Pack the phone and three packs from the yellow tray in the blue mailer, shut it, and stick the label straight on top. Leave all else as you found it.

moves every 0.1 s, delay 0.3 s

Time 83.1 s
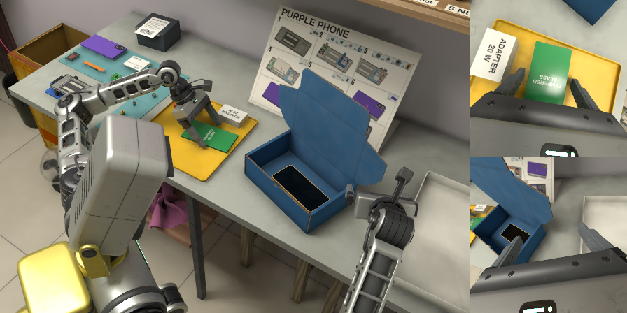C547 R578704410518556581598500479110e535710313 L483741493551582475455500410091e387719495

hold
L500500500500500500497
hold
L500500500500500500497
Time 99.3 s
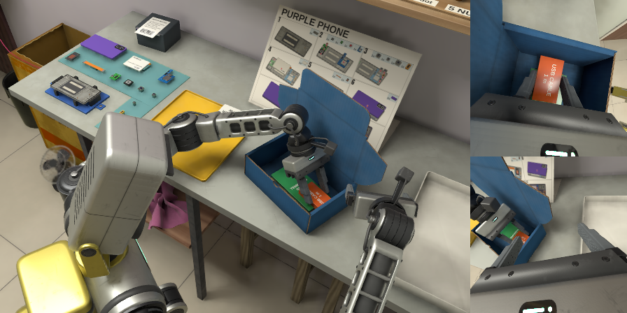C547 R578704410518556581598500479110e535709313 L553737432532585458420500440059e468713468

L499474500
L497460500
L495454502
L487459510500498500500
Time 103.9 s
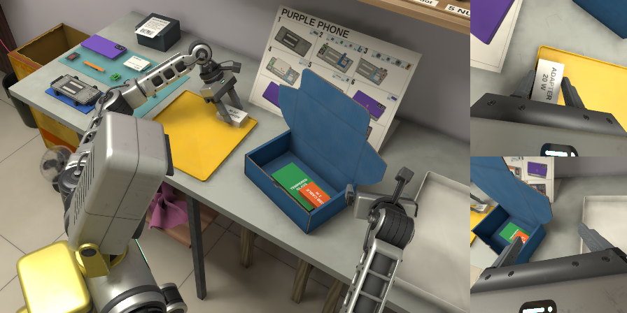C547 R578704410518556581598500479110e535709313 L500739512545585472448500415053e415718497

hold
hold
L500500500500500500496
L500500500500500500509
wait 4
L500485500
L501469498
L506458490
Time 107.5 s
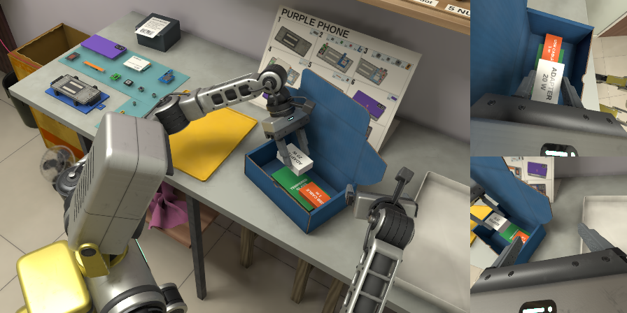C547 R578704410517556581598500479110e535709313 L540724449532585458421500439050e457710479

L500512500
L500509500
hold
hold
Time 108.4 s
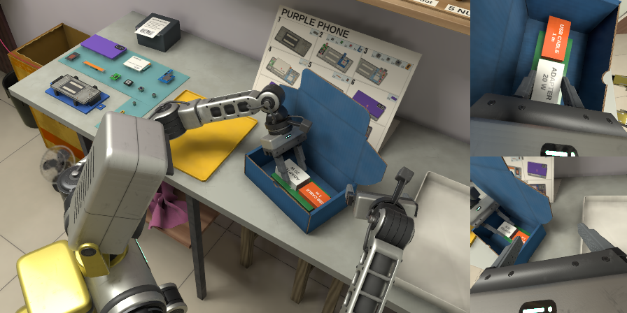C547 R578704410518556581598500479110e535709313 L540735449532585458420500439050e456715480

hold
hold
L500491500
L499474499
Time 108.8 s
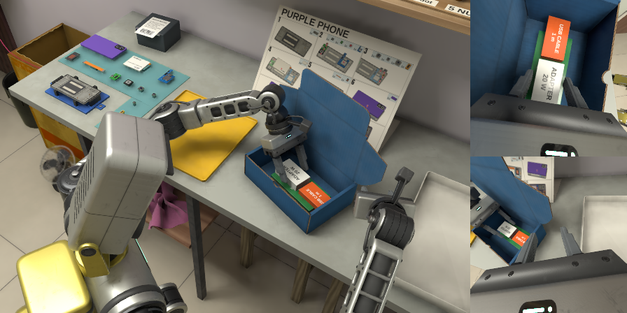C547 R578704410518556581598500479044e535709313 L540735449532585458420500440061e456715480

L497459500500498500500
L495452503500496499500
L492458509499493498500
L488472517498487497500
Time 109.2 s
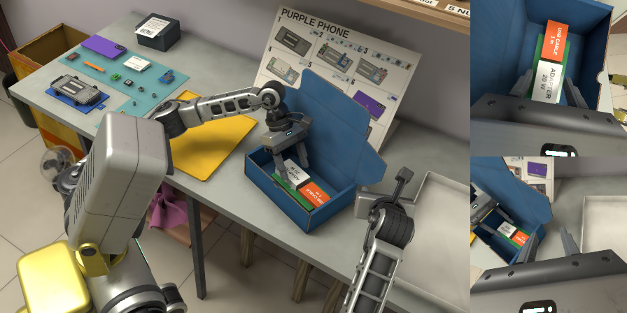C547 R578704410518556581598500479044e535709313 L540728449532585458420500440061e457710479

L485484524498483496500
L484489526498482495500
L484492525498482495500
L484493526498481496500
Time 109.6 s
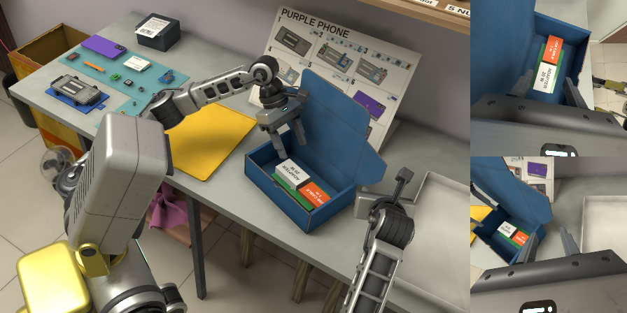C547 R578704410517556581598500479044e535709313 L535713455541583462430501429061e450705483

L485493527497482496500
L488493528498482496500
R501501508 L490495529498482496500
R504503522500501500500 L492496530498482495500
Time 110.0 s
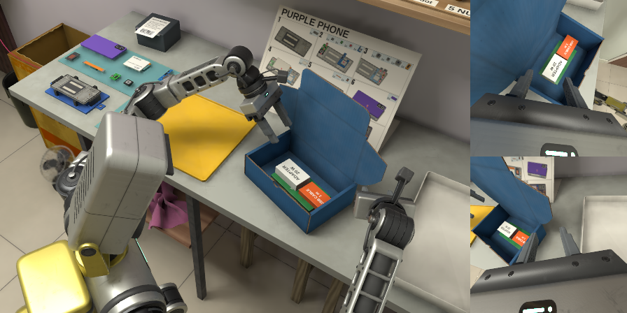C547 R578704410517556581598500479044e535709313 L529709466555579473453503412061e438707491

R506505532 L494498532498482495500
R506504533500501500500 L497498533498482496500
R506502527 L506499527498484497500
R505501520 L520500517499487497500
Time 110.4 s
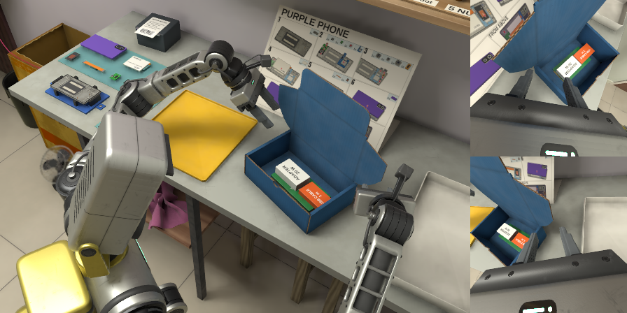C547 R580705416518556581598500478044e536708320 L525707479566574487478502402061e429708494

R504502512 L528501508500491498500
L524501503500495499500
R500500501 L515500501500497499500
hold
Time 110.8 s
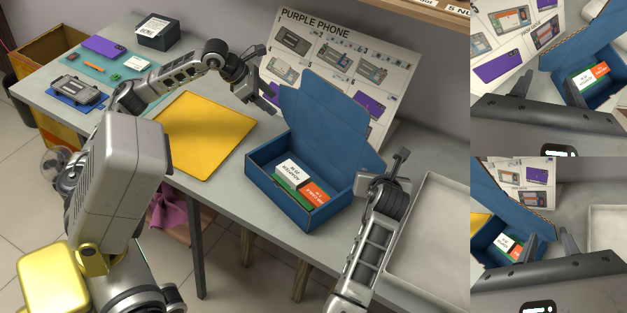C547 R582706427518556581598500478044e536707329 L530706489571570500500500400061e432707493

hold
hold
R499500501500508500500 L501500499500493500491e500495499
R498500501500516500500 L501500497500486500500
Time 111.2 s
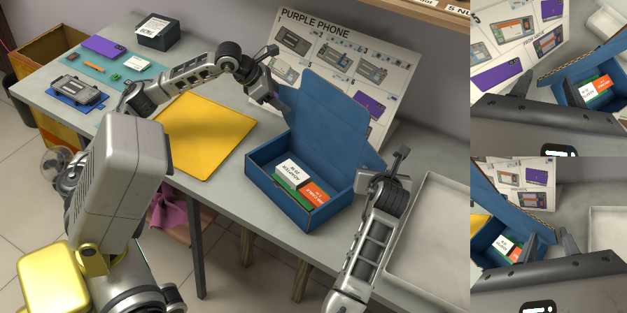C547 R582706427519556581597500478044e536707329 L535707489572570503504500400061e435707492

R496498499500519500500 L499499495500483499500
R495498497500518500500 L497500496500482500500
R495499497500518500500 L496501496500481500500
R494499497500518501500 L496501495500481500500
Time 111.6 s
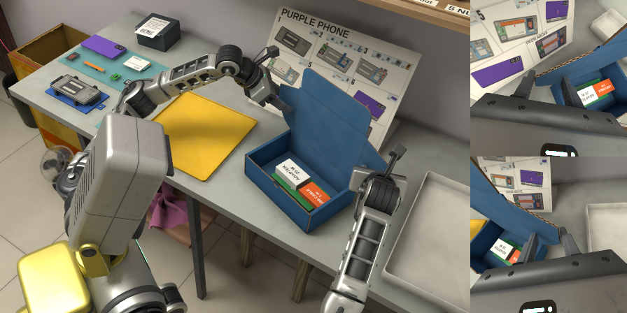C547 R582706428530556577593500463044e536706326 L535706488571569512517500401052e435705491

R492499497497518503500 L495501493500484500500
R489500497494517505500 L495501491500487500500
R485500498491515508500 L495501486500493500500
R481500499490512510500 L495500481
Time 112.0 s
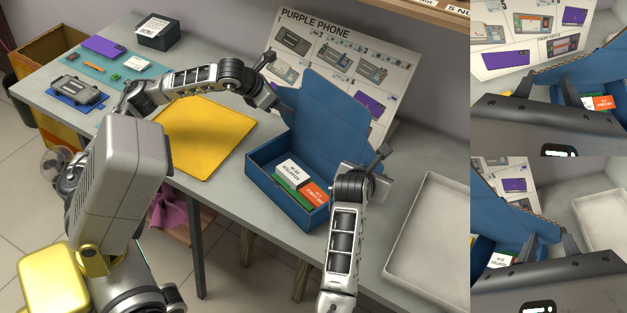C547 R579706426550557566580500439045e535701326 L533706487565569532544500410053e438702490

R478500502490510511500 L497501477499504501500
R477501504490507512500 L499501476499507501500
R476501506492502510500 L500502476500512500500
R478502507494498507500 L501502478500515500500
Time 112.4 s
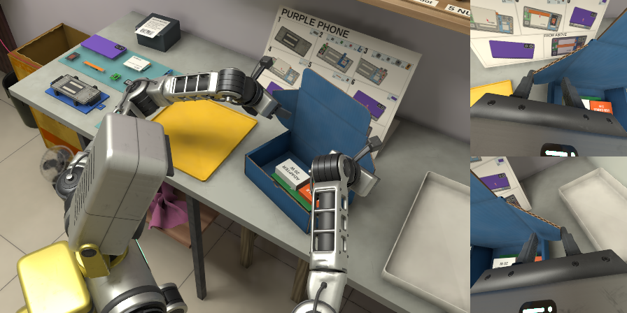C547 R574706424555570546564500424045e532694335 L531706481562569538552500414053e439701489

R486502505497497504500 L501502486499510501500
L501502495499504501500
hold
R499501501 L501501500
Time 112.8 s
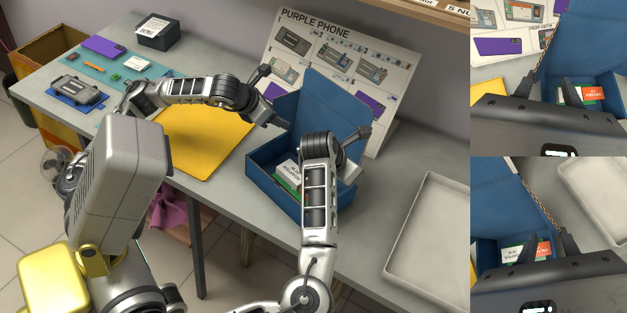C547 R565706426547580537562500421044e530691341 L530706472567569527538500407052e439702489

hold
R500501501500500501460
R500501500500500500460
R500501500500500500460
R500501501500500500489
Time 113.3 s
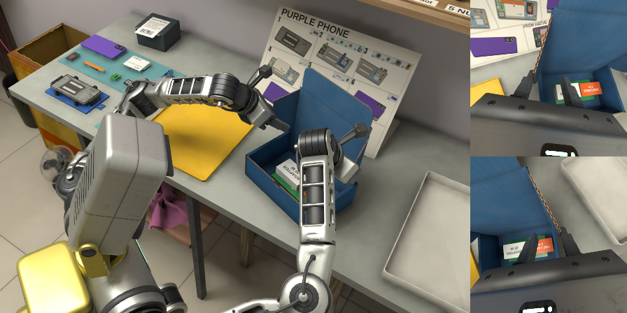C547 R564706427546581537563500422044e530691341 L530706471567570526536500407052e439702489

R500502500501500499500 L500501497500503500500
R497504498503500496500 L499502489500509500500
R494507496505502493500 L497503484500514500500
R492510495508503489500 L495506483500516500500
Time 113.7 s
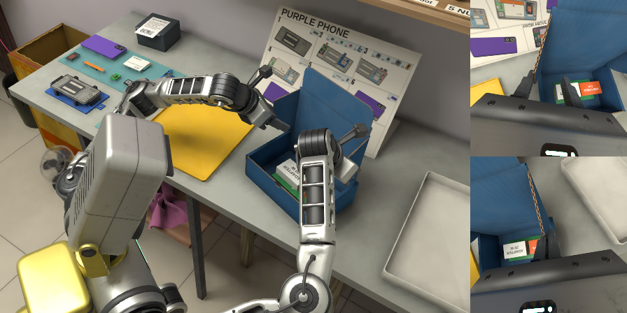C547 R564706427546581537563500422002e530691341 L530707471567570526536500407052e438702490

R491512496510504487500 L493508485500516499500
R492514496511504487500 L491509488500516500500
R493514497511504487500 L490510492500517500500
R494514497511502487500 L490511494500517500500
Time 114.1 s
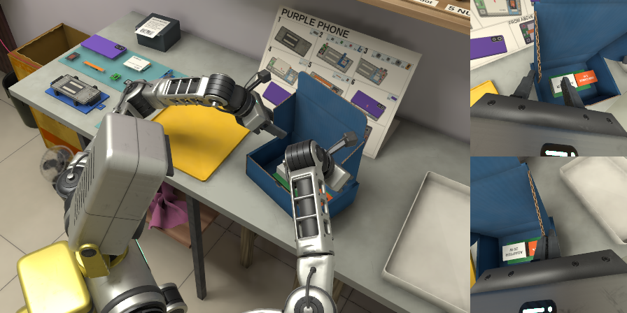C547 R561709425558569543560500420002e533695332 L528709465571570512517500401052e435706492

R495514497510500487500 L490512495500517500500
R496514496509499487500e503514488 L491512496500517500500e484508506
R497513497508498487500e503513488 L492511497500516500500
R498512497506497489500 L494508499500515500500
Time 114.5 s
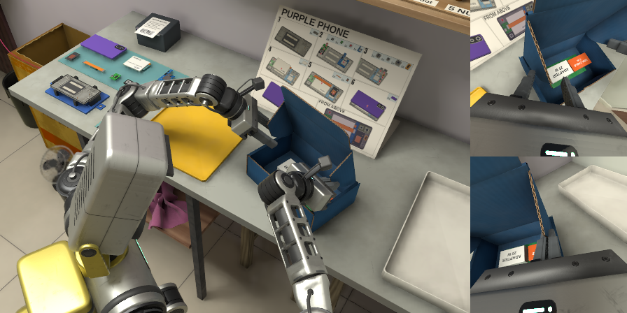C547 R558715424572547551556503418002e535702325 L524713462572569495492500400052e428711495

R499509498503497491500 L491504504500514500500
R500505499501498496500 L480499516500514500500
L473492525500514501500
L479480525501516501500
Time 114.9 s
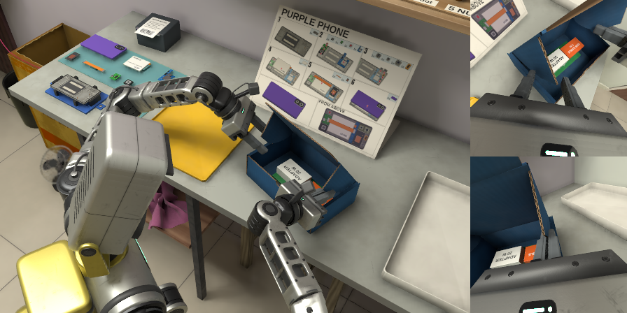C547 R557719422577526558560502420002e536707321 L521717461569569478469500405052e423714496

R500501500 L491469517502517501500
L504460509502517501500
L512455504503517502500
L514453503503517502500
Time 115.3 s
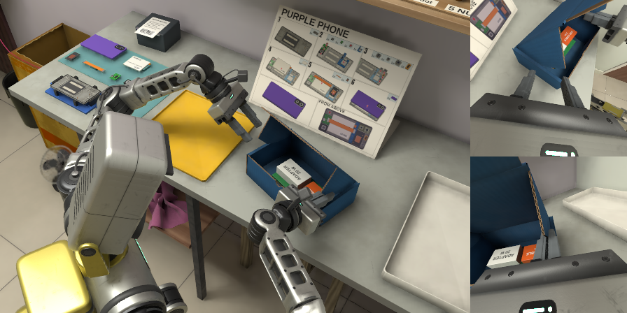C547 R557720422577523559561501420002e536708320 L512711470562570464449501414052e420712497

L516454500503515501500
L520459493503513501500
L524470482503510501500
L528486471502505500500
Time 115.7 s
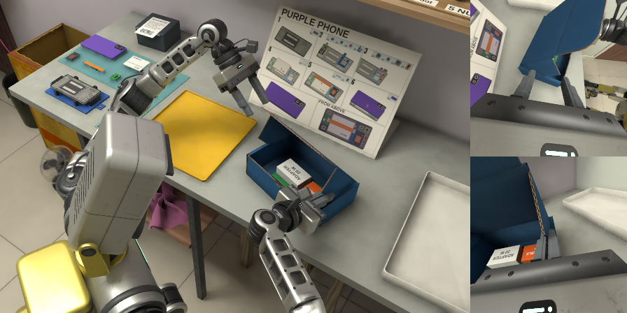C547 R557720422577523559561501421002e536708320 L516692473549573452429502430052e439698488

L525498466
L512506469
L499512477
L491518485
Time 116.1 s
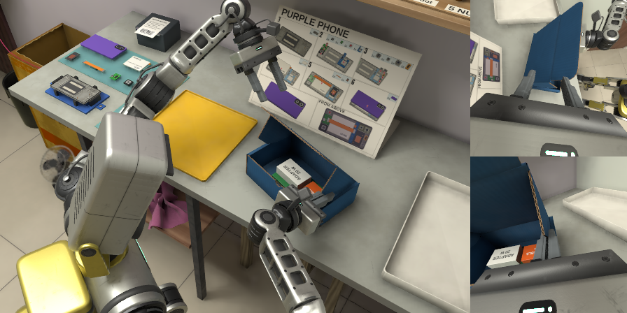C547 R557720422577523559561501421002e536708321 L527681463542574448420504440052e452688477

L490524488
L493529493
L498530498
L504531503
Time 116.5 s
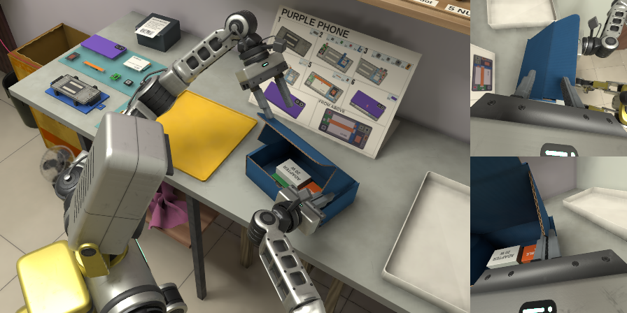C547 R557720422577523560561501421002e536708320 L525688453543574449421504439051e448696482

L510530507
L515526511500500501500
L518524514
L516518513
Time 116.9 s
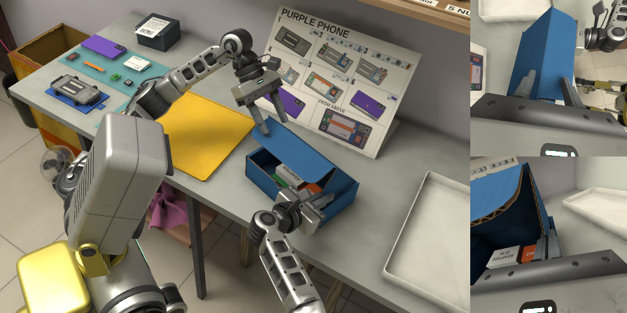C547 R557720422577523560561501421003e536708320 L525697453544574448421504439052e446703486

L512511509
hold
L504504503
hold
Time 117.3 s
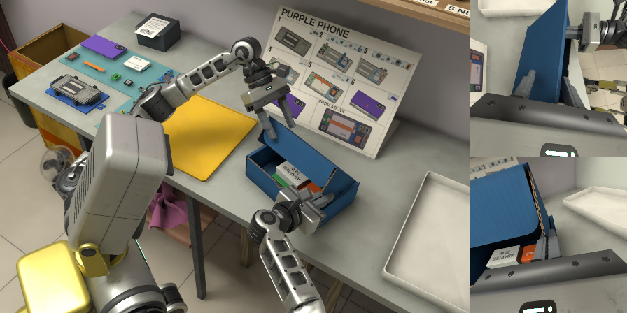C547 R557720422577524559561501421002e536708320 L531704458542574448420503440052e449704484

hold
hold
R499500501500499499514
hold
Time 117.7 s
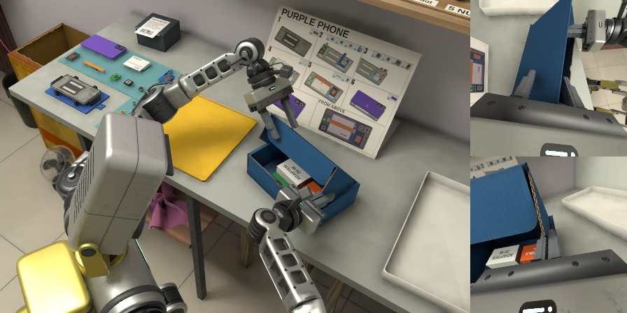C547 R557720422577525558560501420002e536708321 L532704458542574448420503440052e449704484

R500501500500500500500
R494502494498500503500 L501502502500500501500
R484502486496500505500 L501502502499500502500
R477500480494500508500
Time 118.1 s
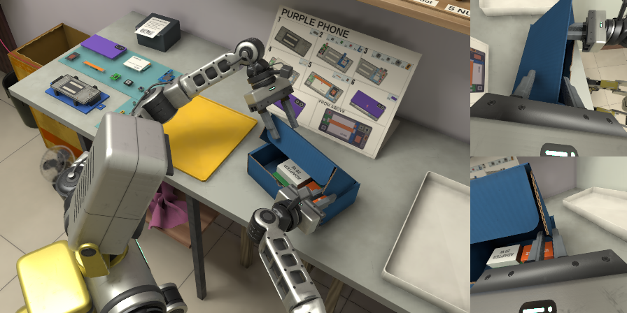C547 R557720422577524559561500421016e536708321 L532704458542574448420503440052e449704484

R473501478492500510500
R476500481492500510500e496484494 L500503501501499500500
R483500486493500508500e497487496 L500503500501499499500
R495499487496499505500 L497507499504499495500
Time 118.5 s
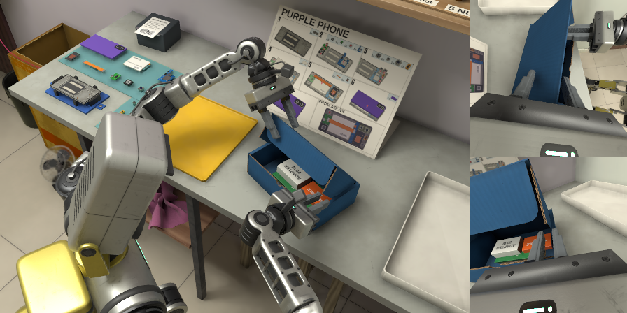C547 R549720416574535557561500421016e535705317 L532704458541574447420501440053e450704483

R507497484499497502500 L494512496509499490500
R514495481500496500500 L492515495511500487500
R515494481500496499500 L492517495512500485500
R510492486501496499500 L492517495512500485500
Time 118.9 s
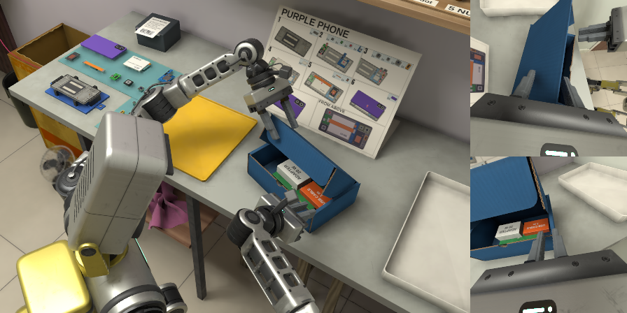C547 R544720409570546555562500421016e534702311 L531706457546574451421509439053e445707487

R505491491501496500500 L493518496512500486500
R502493496500497500500 L494517497511500487500
L496516498509500489500
L496511498503500496500
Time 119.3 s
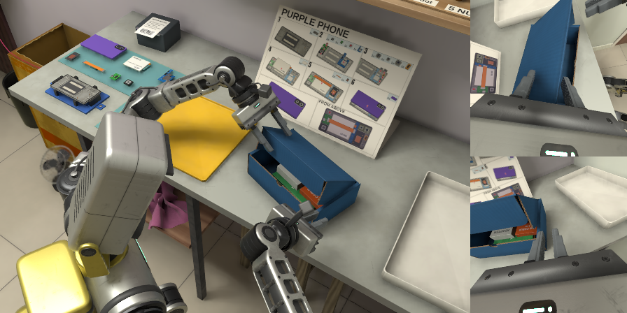C547 R549717402566545560567500425016e531704300 L528712455562569463426536443053e434714493

L497505498496500506500
L497502497492501512500
R500501500 L498502497491501513500
L498503497493500510500
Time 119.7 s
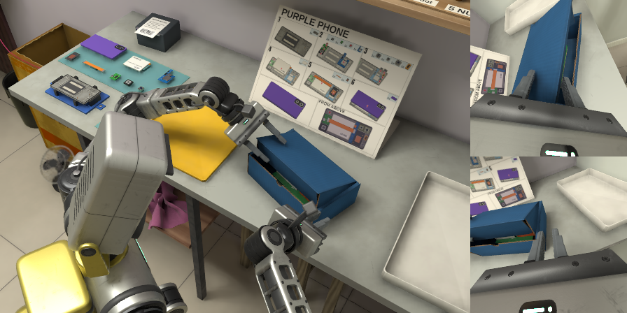C547 R549716401565545561568500427016e530704299 L526717453571564469432550447054e430717494

L499503498496500506500
hold
hold
R498488495501496499500 L496503496495501508530
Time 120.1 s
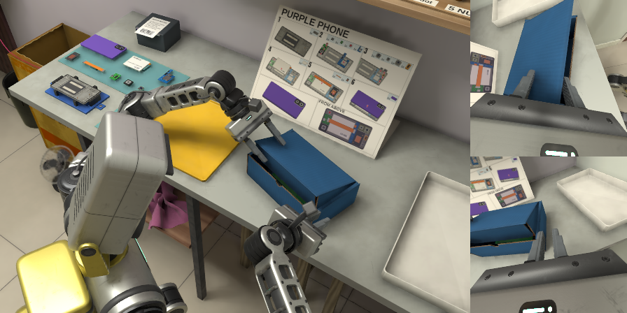C547 R549716401565545561568500427016e530704299 L525717453561569463426535442054e433716493

R496476491502493499500 L492504494490502514500
R496476491502493499500 L493505495488502516500
R498483495501495499500 L497504498488501515500
R499492498500497499500 L498506498489500514500
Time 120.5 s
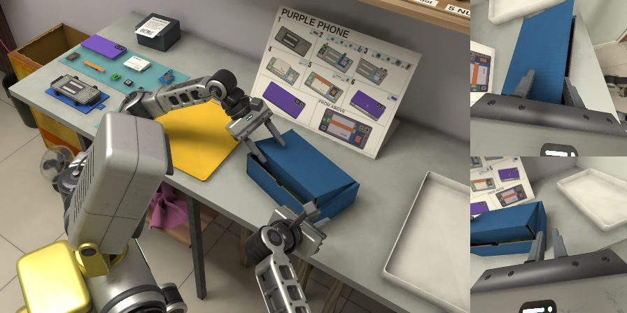C547 R548712400564544564571500429016e529703295 L524718452556572459423527442071e435716493

L499508499492500512500
R500500500 L499510500494500509500
L499510500496500506500
L500508500
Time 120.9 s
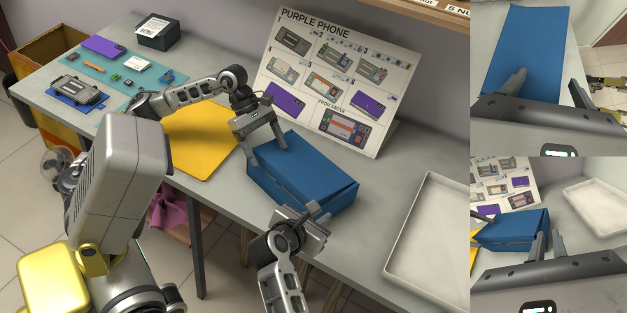C547 R547706398560542568575500434016e527703292 L522719451541574447420502440084e439716491

L500505500
hold
hold
L494488509500499501460
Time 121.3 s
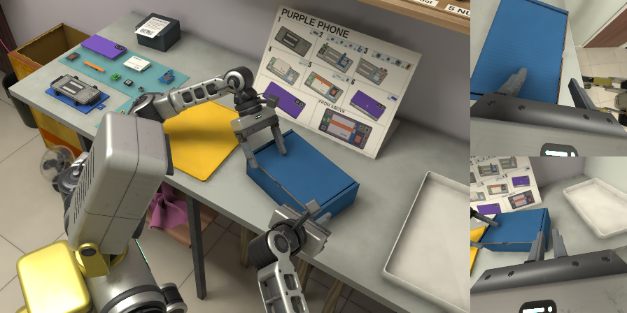C547 R547706398560542568575500434016e527703292 L522722451536574443420494441084e440717491

L486476519502498501460
L476477530507496499463
L469490539511494497500
L464499544513493496500e455495513
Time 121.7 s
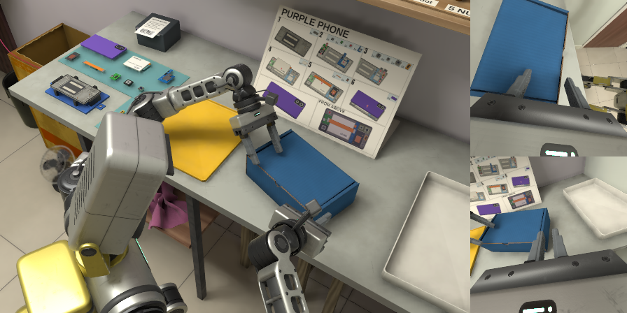C547 R547706398560542568575500434016e527703292 L519717455537575445421495439044e438714491

L463502544513493496500
L464503544513493497500
L464504544514493497500
L463503544514493497500
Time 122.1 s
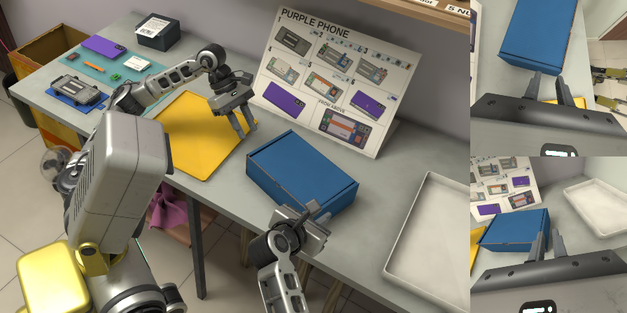C547 R547706398560542568575500434016e527702292 L505715472546581463427511432030e421712496

L463503544514493496500
L464503544513493496500
L463502544513492497500
L463502544514492497500
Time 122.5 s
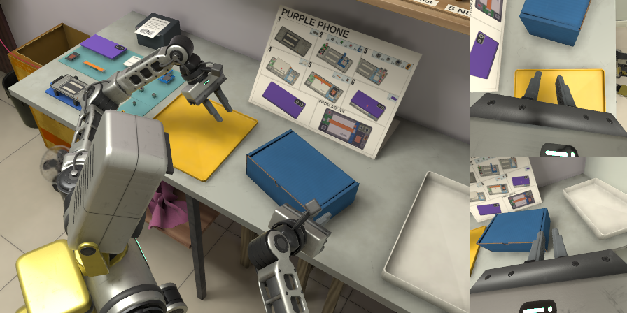C547 R547706398560542568575500434016e527702292 L490717492554583485436529429030e402713497

L463502544514493496500
L463502544513493496500
L463501545513492497500e465502484
Re498498499 L463501544514492497500e467502484
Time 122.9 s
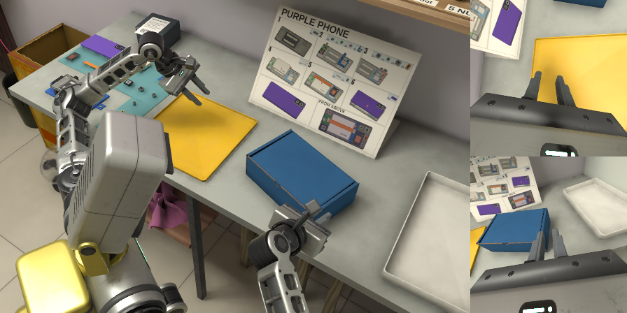C547 R547706398560542568575500434016e527702292 L474718511559580508446547430030e383713493

L462501544514493496500e468501482
L462500544514493496500
L462501544513492496500
L462501544513492496500
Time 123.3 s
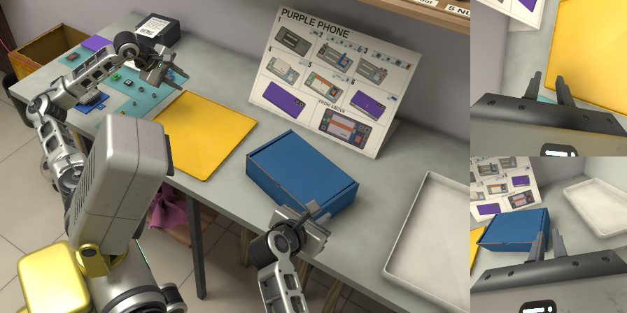C547 R547706398560542568575500434016e527702292 L458718531561573531457563436030e368714486

L462501544514492496500
L462500543514493497500
L462500543514493497500e490504491
L462500543514492496500
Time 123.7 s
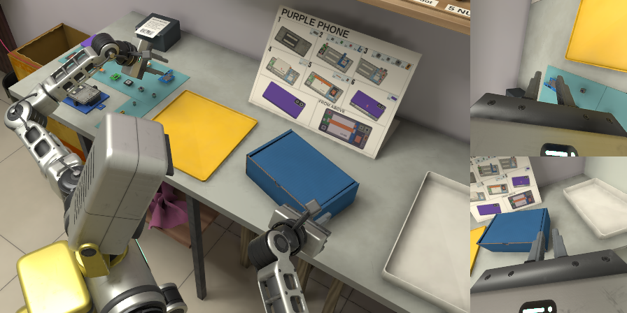C547 R547706398560542568575500434016e527702292 L442718550561561551468578446030e358713478

L462500543513492496500
L463500543513493496500
L468502544512493496500
L480506544510494497500
